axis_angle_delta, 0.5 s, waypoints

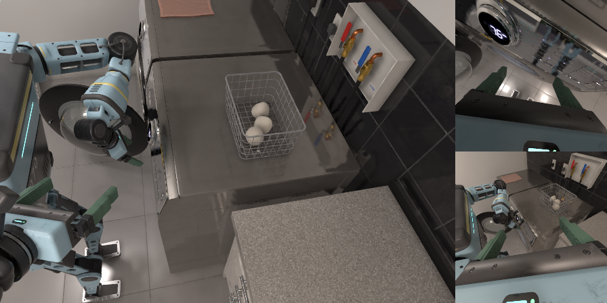R 290 -269 1158, 42 80 -43, 91 -39 17, 110. L 323 123 708, 46 16 -88, 31 -95 -1, 95. Camera 439 -536 1609, 20 55 -81, 97 -21 9

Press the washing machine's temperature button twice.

right position: 0.0 0.0 0.0
left position: -0.2 0.0 0.4; rotation: -0.07 0.74 0.67 0.6; gripper: 11.0
